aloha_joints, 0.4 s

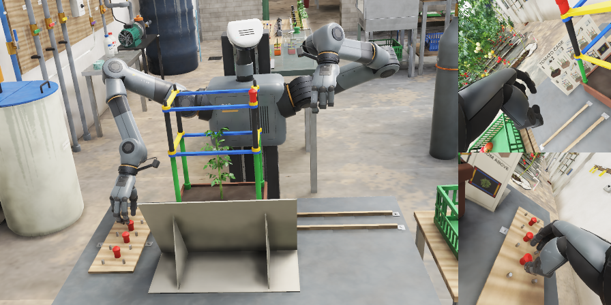R joints 25 122 -62 139 25 -31 97, 455 -384 66, 5 -1 -100, 97 -23 5, 38, tips 17 20 124, 26 74 125, 6 74 124, -13 40 67. L joints 126 111 -83 134 108 -80 42, 439 248 400, 0 1 -100, -98 18 0, 14, tips 17 -25 107, 26 -68 109, 6 -43 75, -13 -40 67. Torso joints 456. Base. Camera 1858 151 910, -91 -12 -40, -9 99 -8
[2.199, 1.931, -1.441, 2.333, 1.888, -1.404, 0.728, 0.15, 0.017, -0.025, 0.107, 0.026, -0.068, 0.109, 0.006, -0.043, 0.075, -0.013, -0.040, 0.067, 0.442, 2.126, -1.079, 2.424, 0.440, -0.549, 1.702, 0.40, 0.017, 0.020, 0.124, 0.026, 0.074, 0.125, 0.006, 0.074, 0.124, -0.013, 0.040, 0.067, 0.456, 0.000, 0.000, 0.000]

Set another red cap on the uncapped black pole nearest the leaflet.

[2.199, 1.933, -1.440, 2.334, 1.888, -1.404, 0.727, 0.15, 0.017, -0.025, 0.107, 0.026, -0.068, 0.109, 0.006, -0.043, 0.074, -0.013, -0.040, 0.067, 0.420, 2.055, -1.118, 2.386, 0.329, -0.567, 1.756, 0.25, 0.017, 0.027, 0.124, 0.025, 0.065, 0.125, 0.006, 0.067, 0.124, -0.013, 0.040, 0.067, 0.456, 0.000, 0.000, 0.000]
